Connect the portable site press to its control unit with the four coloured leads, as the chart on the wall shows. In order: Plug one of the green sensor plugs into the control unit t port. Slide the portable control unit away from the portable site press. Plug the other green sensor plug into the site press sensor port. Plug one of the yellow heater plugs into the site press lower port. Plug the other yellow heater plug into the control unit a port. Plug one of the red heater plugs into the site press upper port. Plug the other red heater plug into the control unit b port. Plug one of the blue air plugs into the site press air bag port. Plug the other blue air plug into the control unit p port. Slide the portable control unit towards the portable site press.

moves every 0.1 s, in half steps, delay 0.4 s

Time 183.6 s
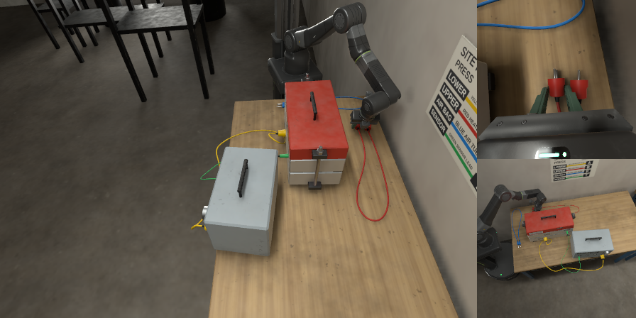C547 R615737505502590543599504488033e599629554

hold
hold
hold
hold
hold
hold
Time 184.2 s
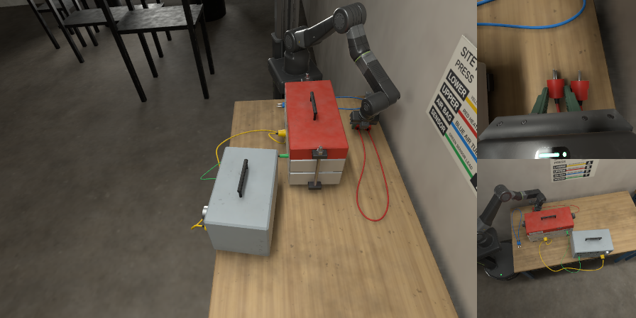C547 R615737505502590543599504488029e599629554

R495472507
R489444514498502500500
R484424529492510500500
R484416542487518504500
R483416556481528504500
R481424564479536504500
R472430570479538504500
R464436570481538502500
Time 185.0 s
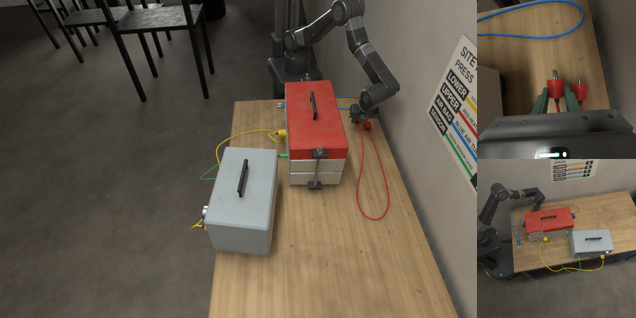C547 R613725509504592539598504483029e594615563

R455444573484540501500
R447450571486540499500
R438458569486542499500
R432466568484544499500
R425474563482546499500
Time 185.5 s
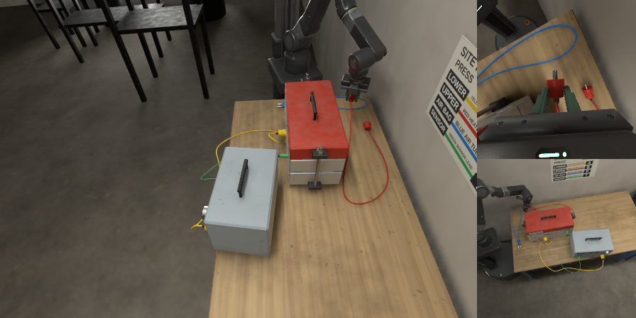C547 R606706527510598519587500451029e582591591

R417480557480548496500
R411488550477552493500
R406494541474554495500
R400498529471554494500
R397502518467554493500
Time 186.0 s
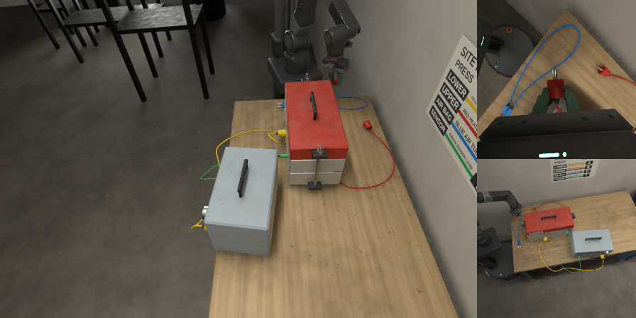C547 R588697545516599498560489421029e567579619

R393500507464554495500
R389496495462554497500
R387492484459550500500
R387488476459544502500
R386484467460540506500
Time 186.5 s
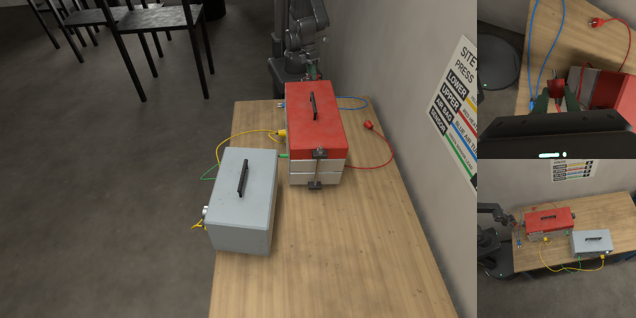C547 R562696553514592464514462409029e560578642

R385480463461536511500
R386482459463532513500
R386482455466528516500
R390486450470524519500
R395488443472520519500
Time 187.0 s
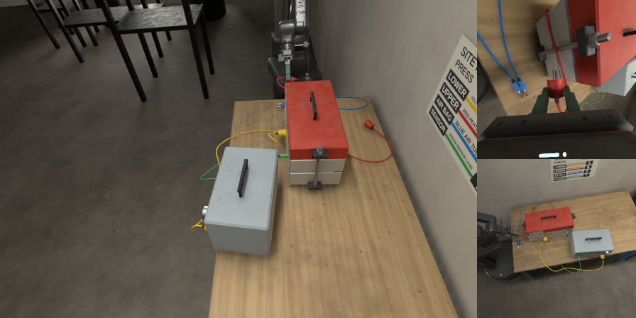C547 R533693548492572431480431430029e561578639

R405496434474514519500
R415502426476508520500
R429510417478502518500
R442516409480496517500
R458522402483488515500
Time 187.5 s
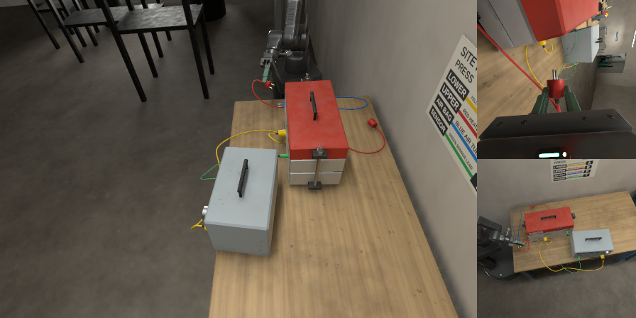C547 R505689536467547418478412458029e552581614

R475526397484482511500
R492530395484476507500
R507530393487470506500
R522528396487460502500
R536524401488450498500
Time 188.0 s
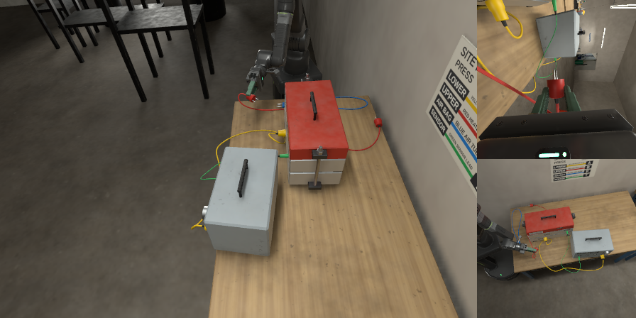C547 R489693513465527411492404474029e537594586

R547524417495442495500
R557524436499440494500
R570528453501452494500
R579532460503468496500
R579526471502484500500
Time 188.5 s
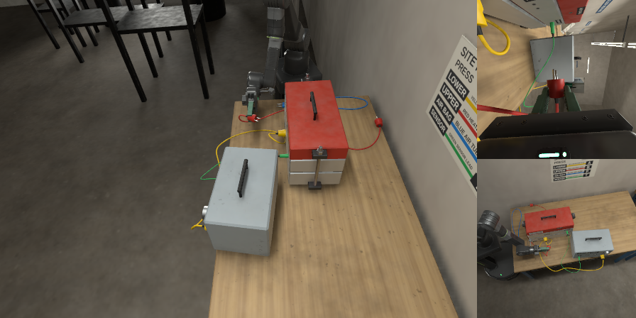C547 R493700486497516401499401484029e523610570

R565516482
R538506493
hold
hold
hold
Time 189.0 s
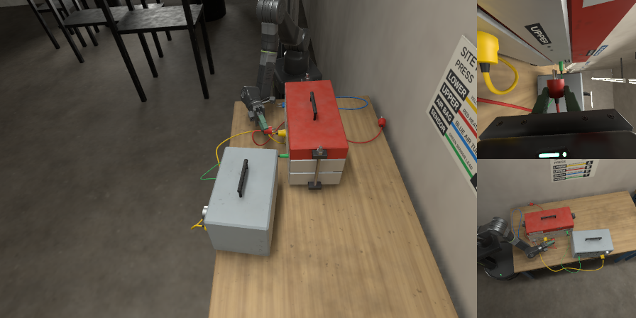C547 R511707474528517405501402483029e524617563

hold
hold
R504498503
R506498503
hold
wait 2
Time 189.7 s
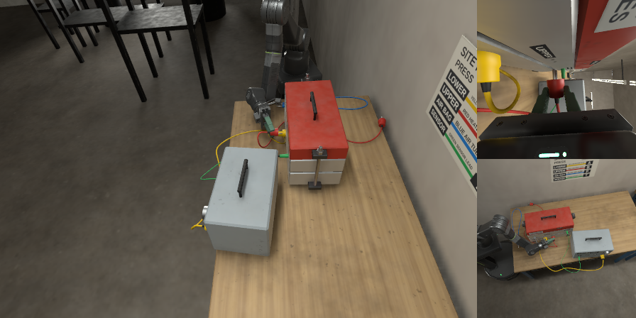C547 R514707474528517405501402482029e525617562

R506498501496500499500
R512496500
R514498501494500501500
R514496503
R512498502496500499500
R512496502
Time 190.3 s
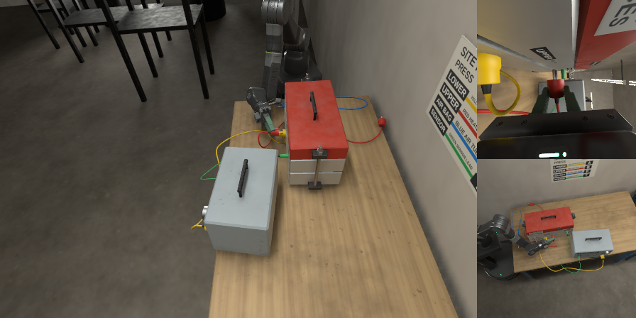C547 R515708474528516405501401484029e526618561

R512498502
R512498500
R514498501
R516498499
R516498499
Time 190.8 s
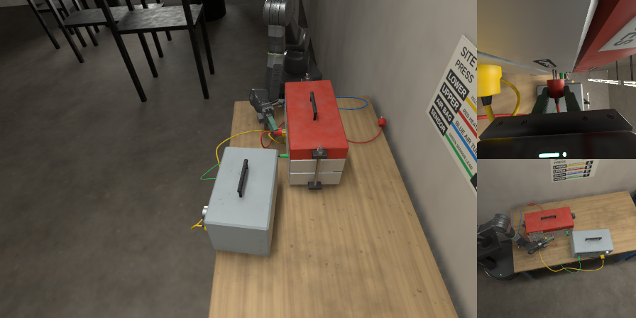C547 R518707474528513405501401487029e528618560

hold
hold
R504496501
R496498501500496500500
R496498501506496499500
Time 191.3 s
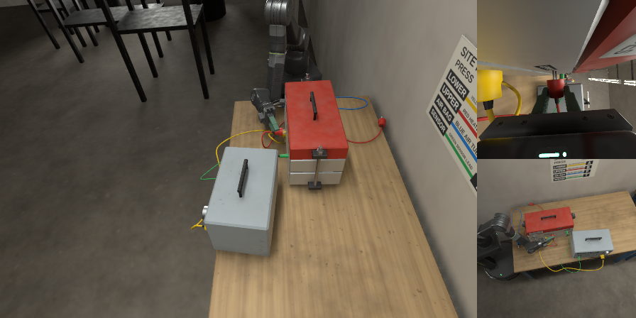C547 R518707474526513404500401486029e529617560

R498498502510500500500
R502496500508500500500
R508498502
R514498501500500500500
R516498501
